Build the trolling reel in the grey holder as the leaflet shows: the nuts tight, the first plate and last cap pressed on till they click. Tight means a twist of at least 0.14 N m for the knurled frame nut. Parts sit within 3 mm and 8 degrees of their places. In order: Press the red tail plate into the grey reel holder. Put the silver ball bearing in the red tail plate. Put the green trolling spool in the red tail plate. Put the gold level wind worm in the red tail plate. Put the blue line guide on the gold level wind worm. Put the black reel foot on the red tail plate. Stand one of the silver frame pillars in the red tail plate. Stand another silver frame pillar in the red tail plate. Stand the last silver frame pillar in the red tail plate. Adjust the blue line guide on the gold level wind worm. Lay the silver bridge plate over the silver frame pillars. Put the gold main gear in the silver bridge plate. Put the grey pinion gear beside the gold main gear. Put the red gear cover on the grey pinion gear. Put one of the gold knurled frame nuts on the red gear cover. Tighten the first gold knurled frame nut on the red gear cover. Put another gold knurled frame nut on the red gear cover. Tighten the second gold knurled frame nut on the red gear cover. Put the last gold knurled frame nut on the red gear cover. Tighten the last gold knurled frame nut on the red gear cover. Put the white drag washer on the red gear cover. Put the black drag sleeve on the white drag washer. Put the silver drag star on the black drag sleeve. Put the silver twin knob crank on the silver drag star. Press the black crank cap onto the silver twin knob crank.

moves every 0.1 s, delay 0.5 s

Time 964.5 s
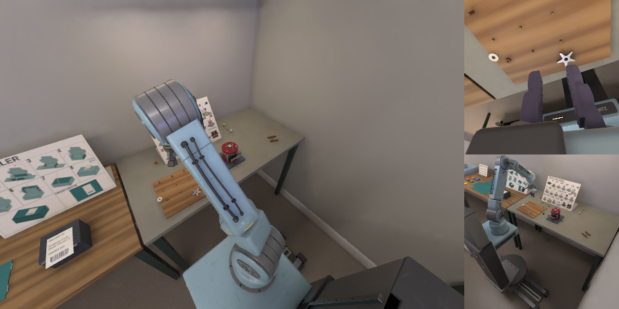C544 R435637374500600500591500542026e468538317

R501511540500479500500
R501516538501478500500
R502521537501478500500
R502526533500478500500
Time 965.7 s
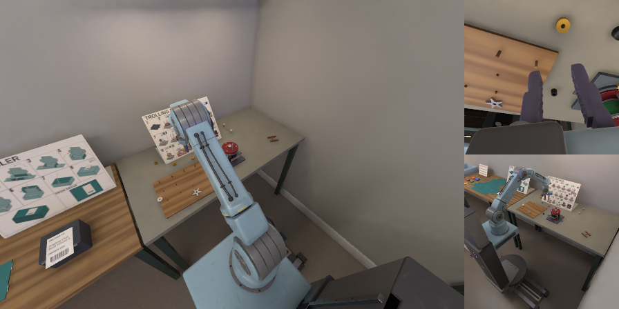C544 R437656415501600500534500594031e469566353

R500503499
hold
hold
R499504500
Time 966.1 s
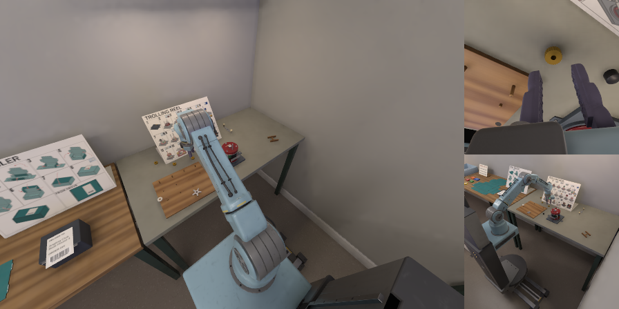C544 R437670419501600500515500599031e469575358

R499508501499499501500
R499511501
R500510500500500500500
R500509499
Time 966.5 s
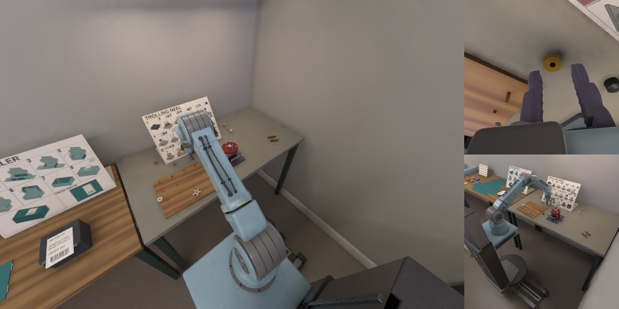C544 R437671419501600501514499599031e469575358

R500506500
R501502502
R501500502
hold
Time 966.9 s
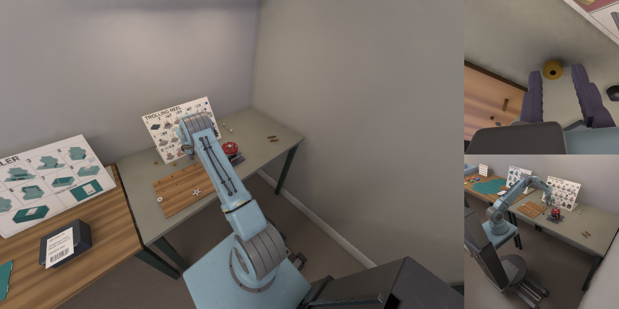C544 R437675419500600500513500599031e468578360

hold
R500500500500500500484
hold
hold
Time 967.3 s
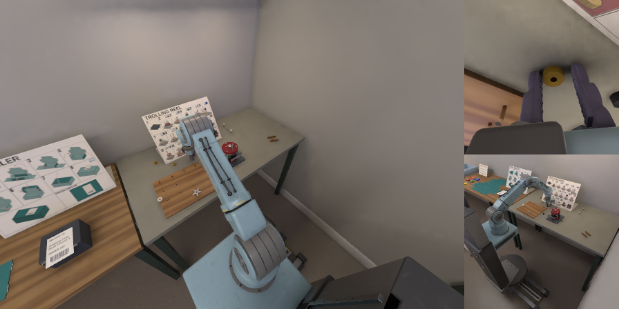C544 R437677419500600500513499599031e468579360

hold
hold
R500500500500500500492
hold
hold
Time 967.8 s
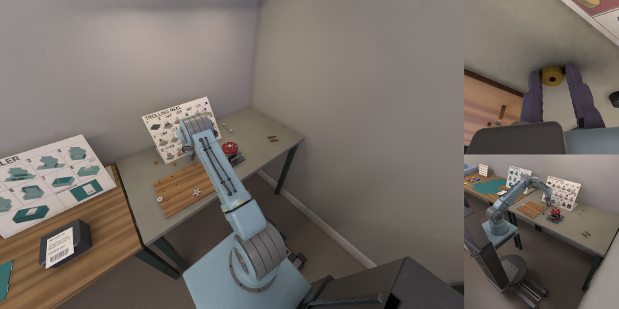C544 R437677419500600500513500599019e468579360

hold
hold
R500489500500499500500
R501476501500496500500
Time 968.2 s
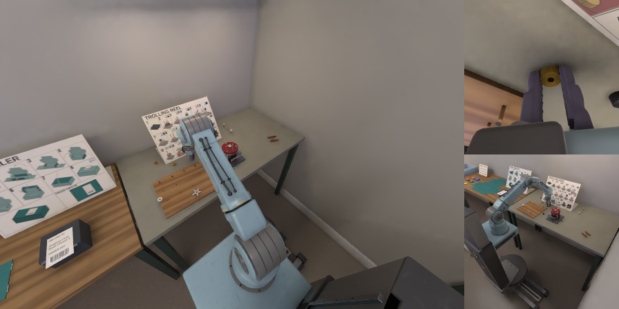C544 R437677419500600500513500599018e468579360

R506465501500490500500
R512462502500484500500
R518462502500480500500
R523465503500477500500
R527471504500477500500
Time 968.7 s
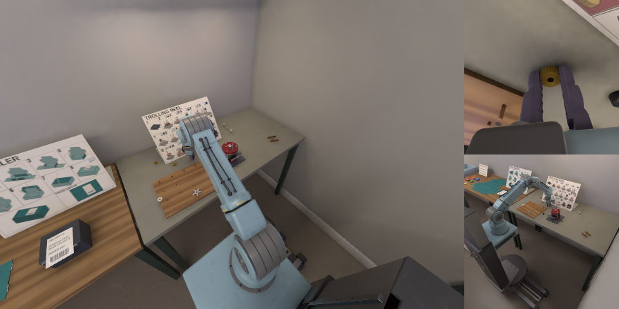C544 R437674419500600501512499599018e469576359

R530474505500476500500
R532478505499476500500
R533481506499476500500
R535485507500475500500
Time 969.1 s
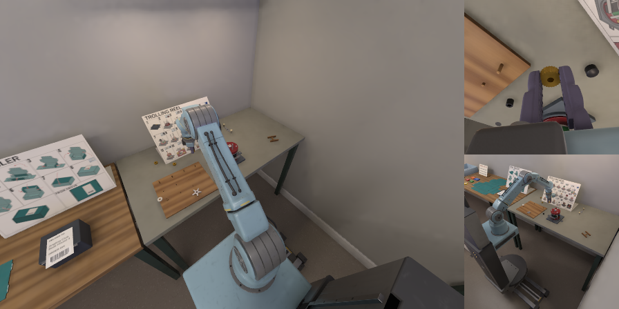C544 R443658420500600501487499599018e478565357

R536487506500476500500
R538490507500476500500
R539493507500476500500
R539496507500477500500
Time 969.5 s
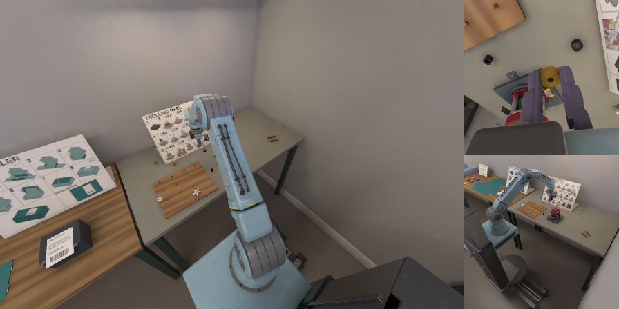C544 R456647422500600500452500588018e490558357

R540499508500477500500e524498502
R537506507500480500500
R532513506500483500500
R520514504500489500500
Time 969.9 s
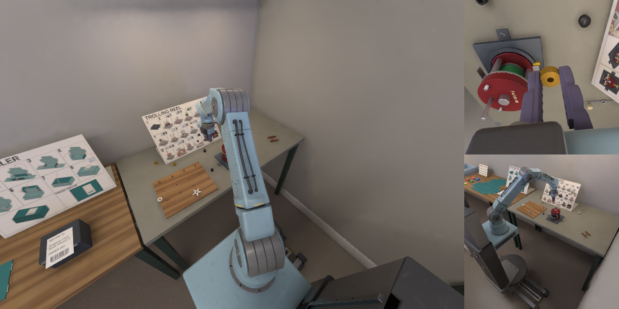C544 R472642425500600500424500565018e502555357

R509513502500493500500
R503508501
hold
hold
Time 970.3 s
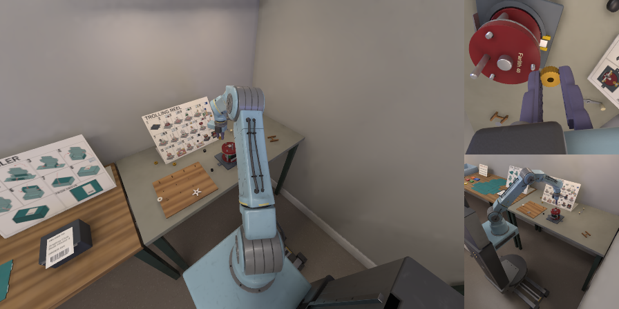C544 R489643428500600500407500538018e512555359

hold
R500503500
R500507499
R500510499
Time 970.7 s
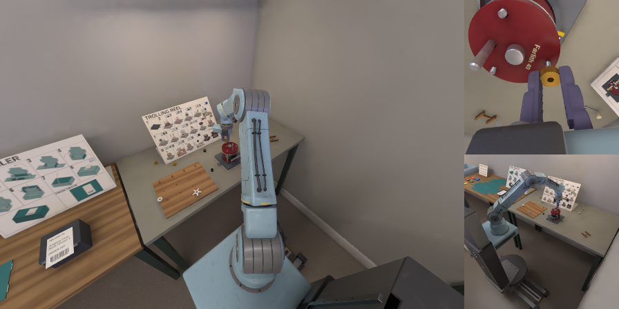C544 R493648428500600500404500529018e514557360

R500509500
R500506500
hold
hold
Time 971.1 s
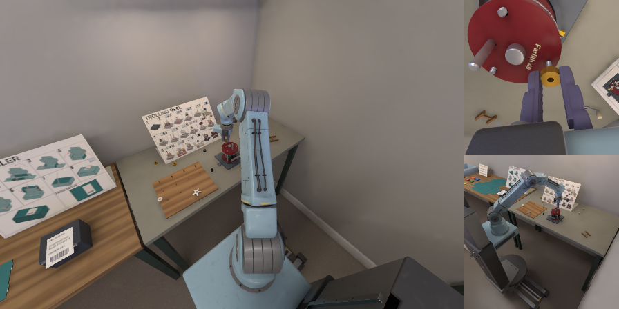C544 R493649428500600500404500529018e514557361

R499501499500514500500
R498500498500529500500
R498500497500543500500
R497500497500552500500
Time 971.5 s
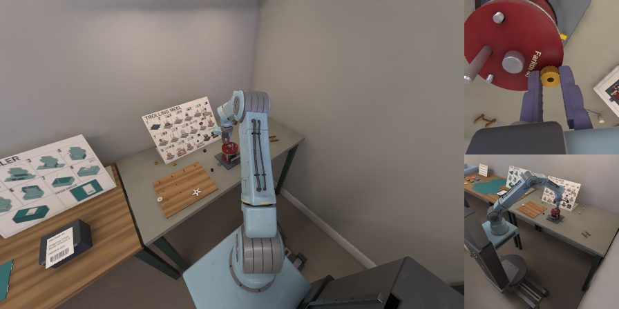C544 R493651428500600500404500530018e514558362

R496500498500556500500
R496500498500556500500
R495500499500557500500
R495500500500557500500
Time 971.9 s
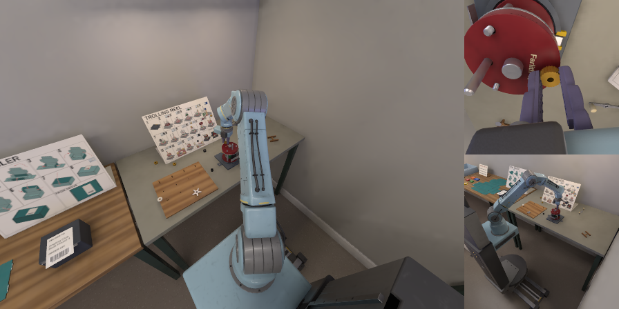C544 R492651428500600500423500563018e510557361

R496500501500556500500
R496500502500556500500
R497500503500556500500e475506498
R497500503499557500500
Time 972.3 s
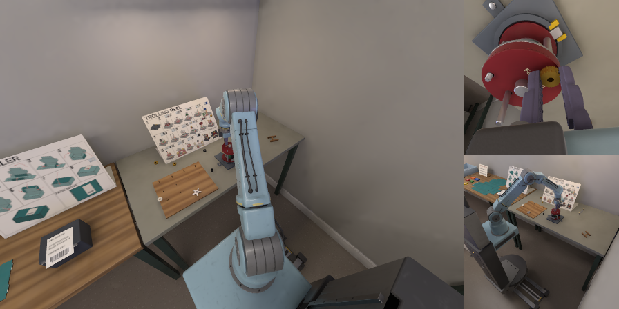C544 R491651427500600501497499600018e502556359

R498500504499556500500
R499500504500556500500
R500500504500556500500
R501500504499556500500
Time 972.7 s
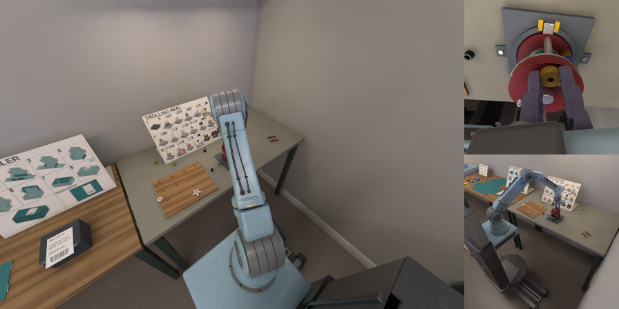C544 R489651428500600501572499569018e492558358

R502500504499557500500
R503500504500557500500
R503500503500557500500
R504500502499556500500e480516500
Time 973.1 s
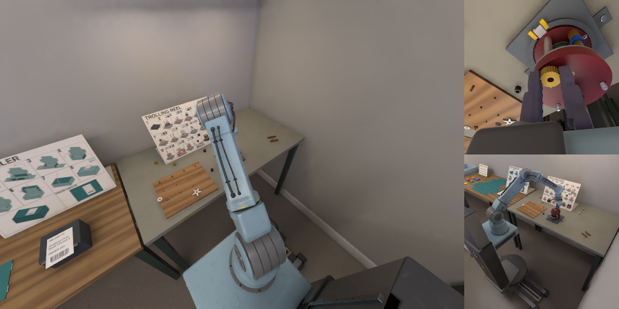C544 R489651429500600501600500492018e484562357

R504500501500555500500e480516500
R504500500500556499500
R504500499499556500500
R504500499500556500500
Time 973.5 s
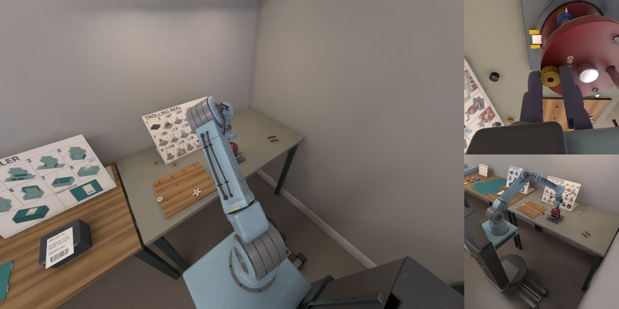C544 R490651431500600501559500419018e476567357

R504500498500557500500
R503500497500557500500
R503500496500556500500
R502500496500556500500e483522498
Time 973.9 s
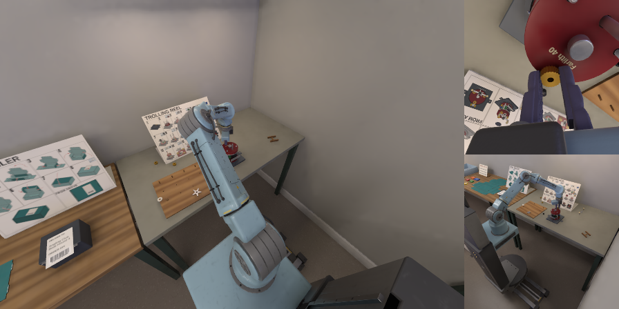C544 R491651431500600500480501402018e468574357

R501500496500556500500
R500500495500557500500
R499500496500556500500
R498500496500556500500
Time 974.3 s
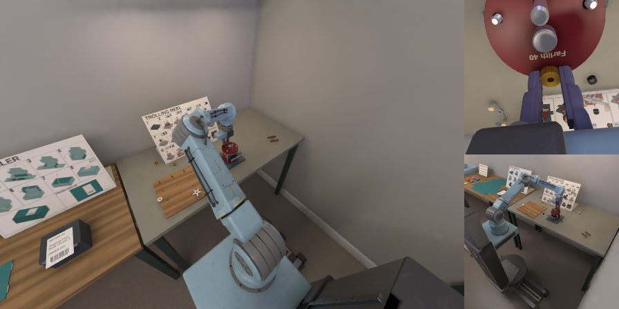C544 R493651430500600501413501451018e461581357

R498500497500547500500
R498500498500536500500
R499500499500520500500
hold
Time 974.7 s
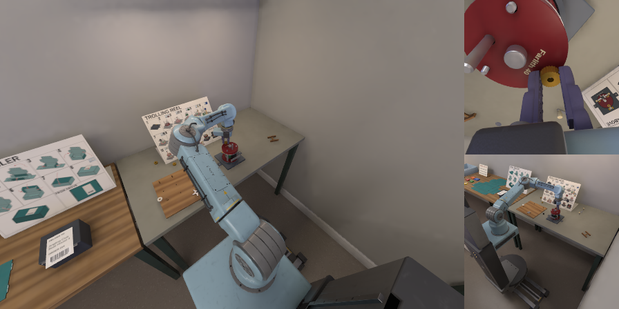C544 R493651428500600501406500533018e455590356

hold
R500500500500500500510
R500500500500500500507
hold
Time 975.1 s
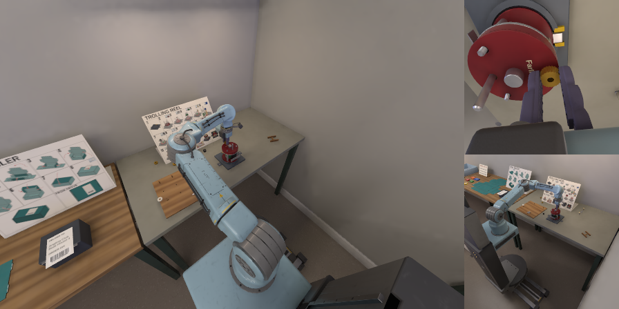C544 R492651427501600501436500577018e452596356

hold
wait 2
R500500500500498500500
R502500500500486500500e502497501
R504500501500472500500
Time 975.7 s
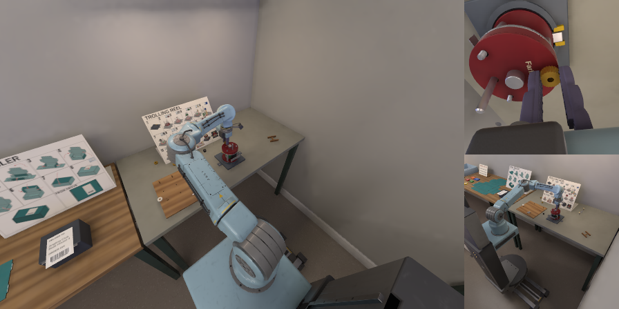C544 R492651427501600501437500577020e452597356

R505500502500458500500
R503499504500448500500
R502499506500444500500
R500500507500443500500
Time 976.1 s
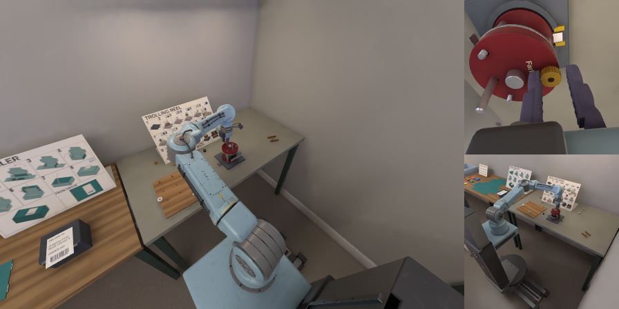C544 R492651427501600501430500571025e452596356

R499500506500444500500
R498500506500443500500e515483503
R497499505500443500500e515484503
R495500504499444500500e515484502
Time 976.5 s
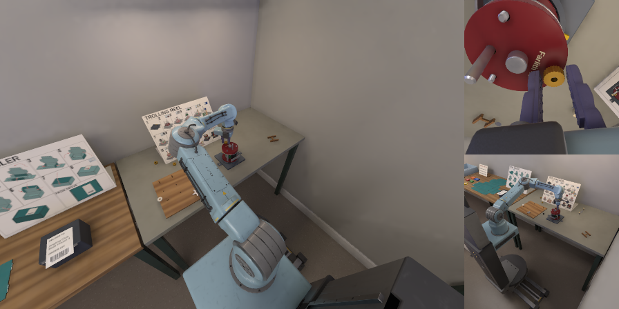C544 R494651429501600501400501507025e457587356

R495499503500444500500e516484502
R494500502500444500500
R494500500500444500500
R494500499500444500500
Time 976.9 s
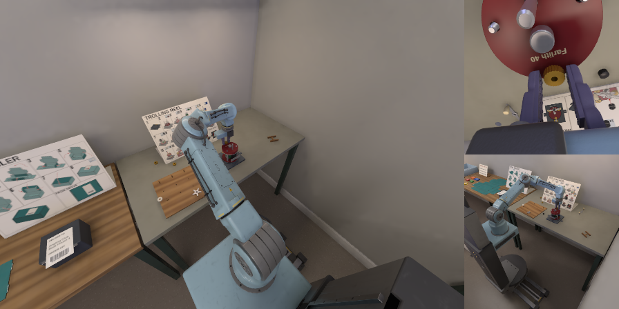C544 R493651431501600501429501429025e464579357

R494500498500443500500
R494500497500444500500
R495500496500443500500
R497499495500444500500
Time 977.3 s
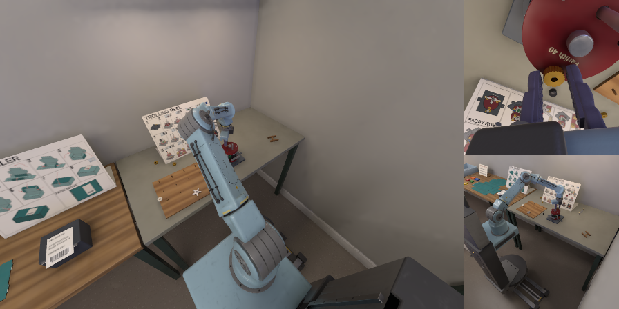C544 R491651432501600501506501400025e471572358

R498499495500444500500
R499500494500444500500e515490499
R500500494500444500500
R501500494500444500500
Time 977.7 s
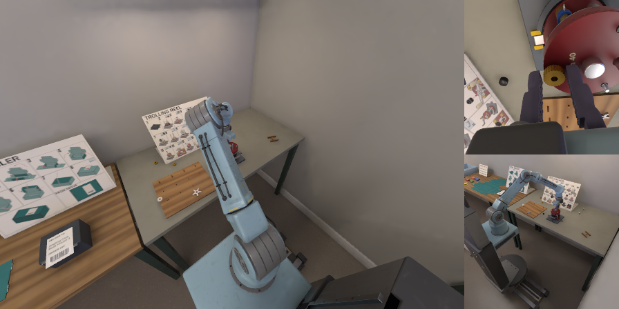C544 R488651431500600501579500439025e478565358

R503500495500444500500
R504500495500444500500
R505500496500443500500
R506500497500443500500
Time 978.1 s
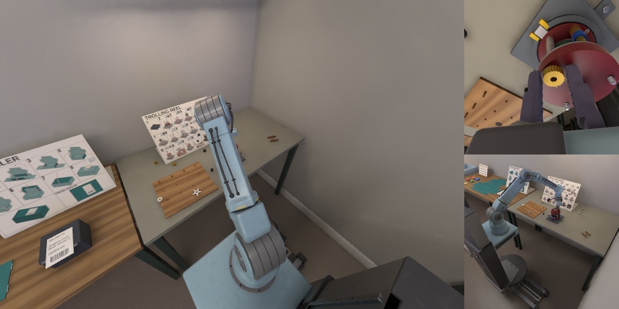C544 R488651429500600500598500520025e486560357

R506500498500444500500
R506500499500444500500
R506500501500443500500
R506500502500443501500
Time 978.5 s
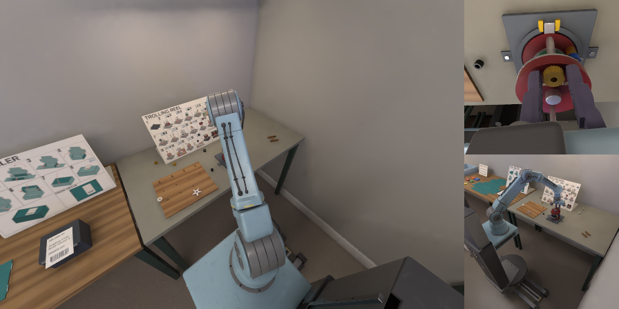C544 R489651427500600500550500587025e495557358

R505500503500443501500
R504500504500445500500
R502500505500454500500e511504505
R501500504500464500500
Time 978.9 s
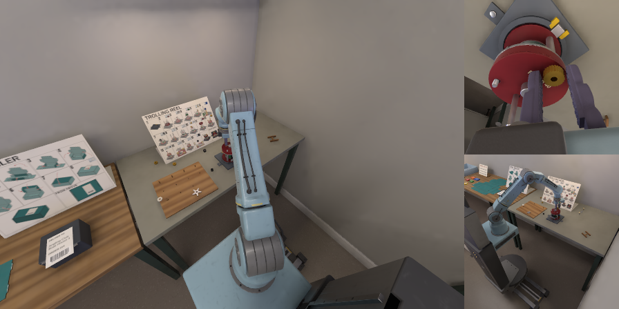C544 R492651426501600500468500595025e505556359

R500500502500479500500
hold
hold
hold
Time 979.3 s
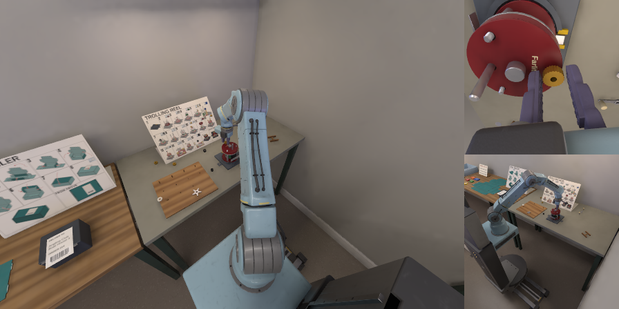C544 R493651428501600500410500544025e513558361

R500500500500501500489
hold
hold
hold
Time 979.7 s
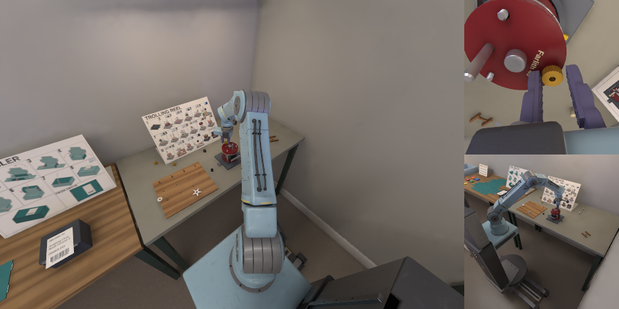C544 R493651428501600500403501526025e514558362

R501500500500500500500
hold
R501500500500500500490
hold
hold
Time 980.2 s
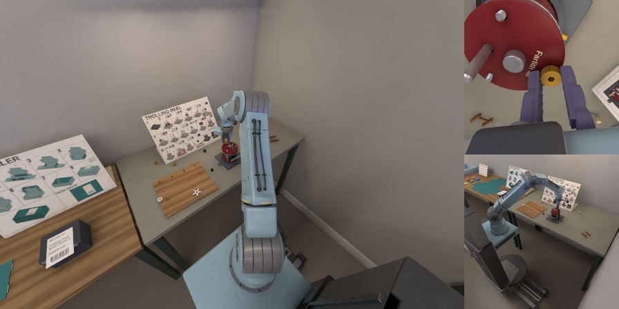C544 R493651428501600501404500527019e514558362

hold
R500500499500508500500
R499501499500521500500
R498501498500536500500
R497501497500548500500
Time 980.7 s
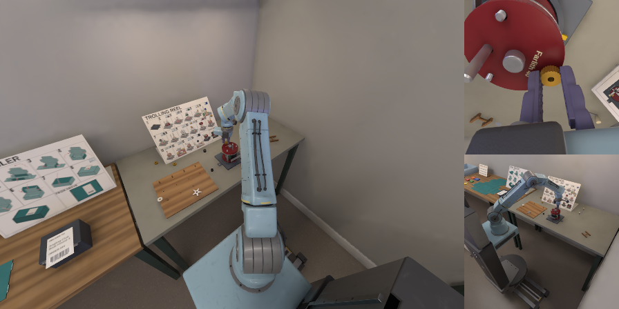C544 R493651428501600500404500526019e514558362

R497501497500554500500
R496501498500557500500
R496501499500556500500
R495501500500557500500
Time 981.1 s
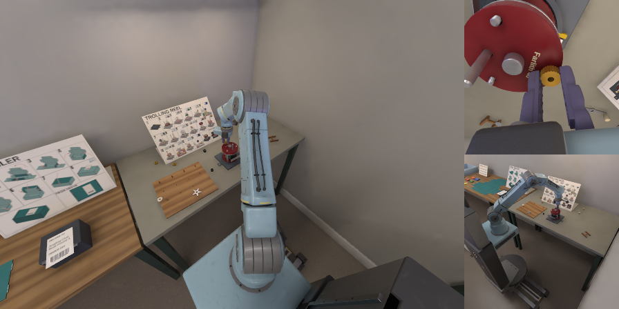C544 R493651428501600500411500547019e511558361

R496501501500557500500
R496501501500557500500
R496501502500556499500
R497501503499557500500e474508498
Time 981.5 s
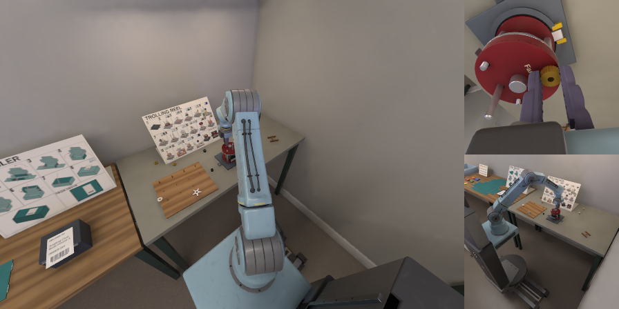C544 R491651427500600500473500596019e503557359

R497501504499557500500
R498501504500558499500
R499501504500558500500
R500501504499557500500
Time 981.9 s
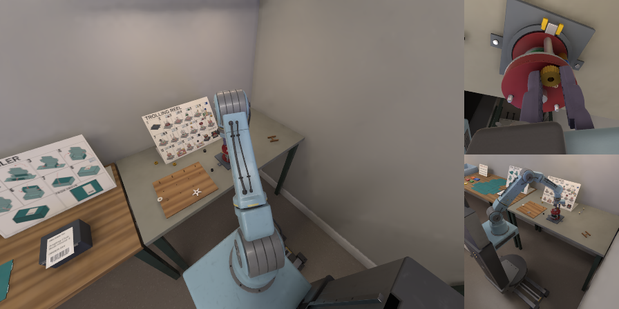C544 R490651427500600501554499584019e494557358

R501501504499556500500
R502501504500556500500
R503501503500558500500
R503501503499557500500
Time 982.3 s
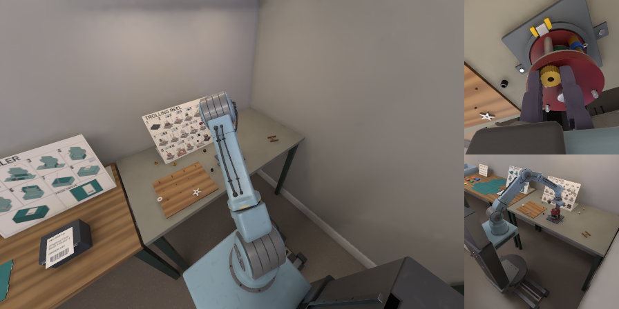C544 R489651429500600501599500514019e484561357

R504501502499557500500
R504501501500557500500
R504501500500556500500e481517499
R504501499500557500500e481519500
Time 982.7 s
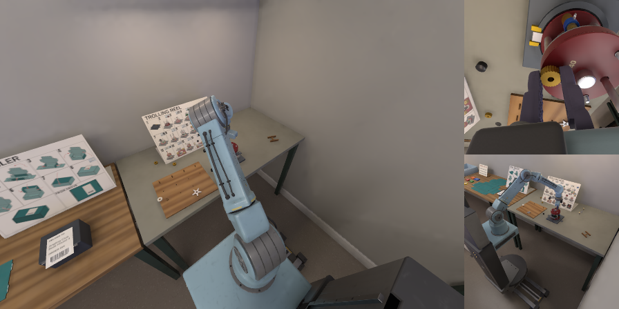C544 R489651431500600501576500435019e477566357

R504501498499558500500e482519500
R504501498499557500500
R503501497500557500500
R502501496500557500500
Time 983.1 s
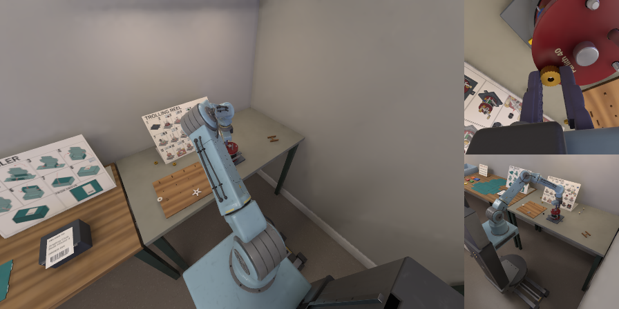C544 R491651431500600501501501400019e469572357

R501501496500557500500
R501501496500556499500
R500501496500557499500e485525499
R499501496500557500500e485526498
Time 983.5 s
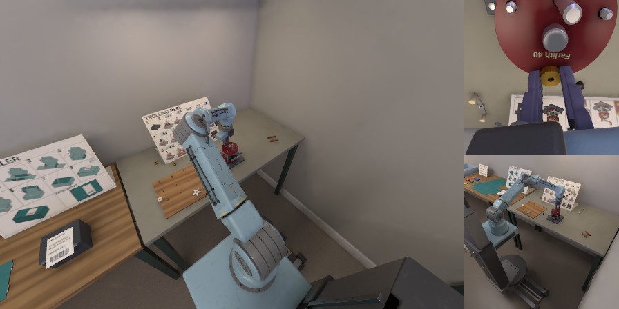C544 R493651431500600500425500434019e462580357

R498501496500551500500e488524499
R498501497500542500500
R499501498500529499500
hold
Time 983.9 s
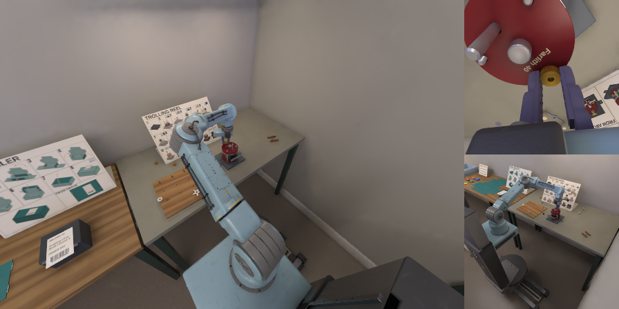C544 R493651429500600501401500513019e456589356

R500501500500503500500
hold
hold
R500501500500500500510
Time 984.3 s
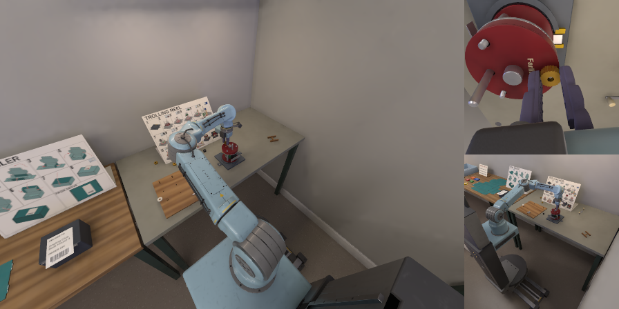C544 R492651427500600501433500574019e452597356

R500501500500500500507
hold
hold
R501500500500492500500
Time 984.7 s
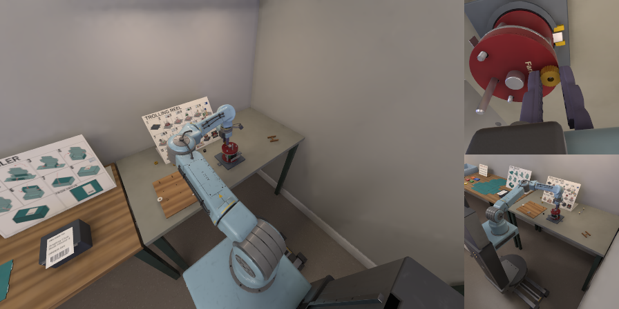C544 R492651427500600501438500578019e452598356

R503500500500478500500
R504500501500464500500
R504500504500453500500
R503500506500445500500
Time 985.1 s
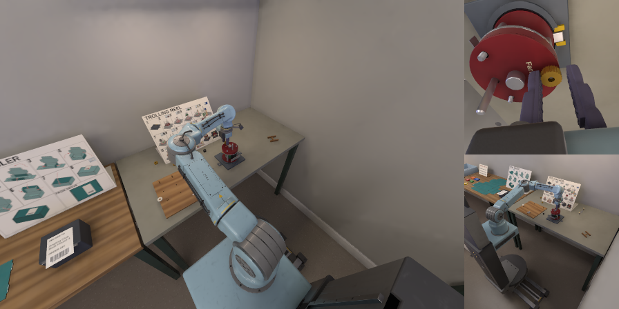C544 R492651427501600501438500578026e452598356

R502499506500443500500
R499499506500444500500e514482503
R498500506500444500500
R497500505500444500500
